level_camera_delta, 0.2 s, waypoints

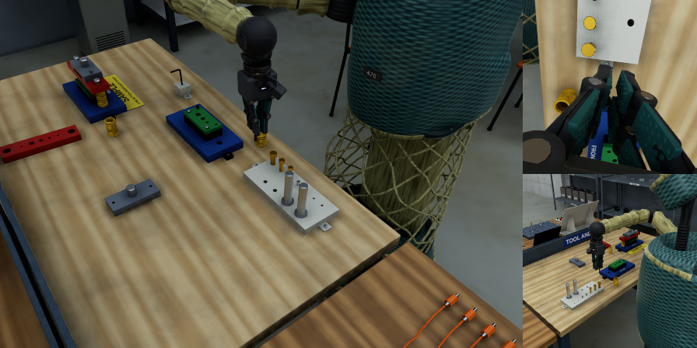R -4 661 924, 0 100 -1, -89 0 -46, 8. Base. Camera 1632, 1 67 74, 100 -1 0

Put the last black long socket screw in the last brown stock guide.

R428499572501502500492 B500500500
